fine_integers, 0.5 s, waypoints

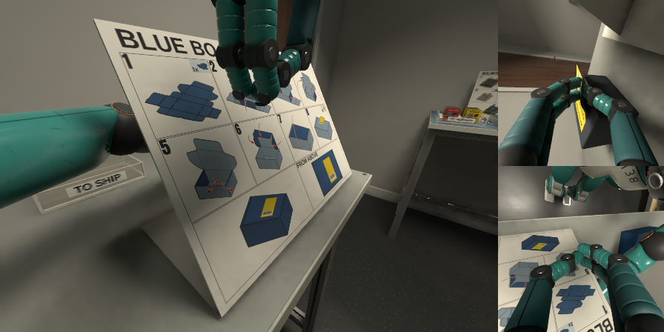R 298 -159 1065, -9 41 -91, -19 89 42, 0, tips 0 -5 144, 12 3 146, -12 5 146. L 584 -295 944, 32 -92 -24, -18 19 -97, 0, tips 0 7 145, 12 -6 146, -12 -5 147. Base. Head -38 24. Camera 181 -57 1066, 72 -56 -41, -61 -79 0
29812,-15869,106471,3142,-30063,-6635,0,0,-491,14443,1151,327,14647,-1151,468,14576,58414,-29512,94398,-5220,23125,-18477,0,0,687,14494,1152,-553,14626,-1152,-542,14688,0,0,0,-6623,4203

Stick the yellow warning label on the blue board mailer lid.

29779,-15863,106487,3142,-30070,-6630,0,0,-326,14365,1151,96,14603,-1151,426,14502,59511,-27051,100486,-8761,23696,-20264,0,0,-748,13800,1152,618,14106,-1152,760,14100,-20,25,0,-6472,4195
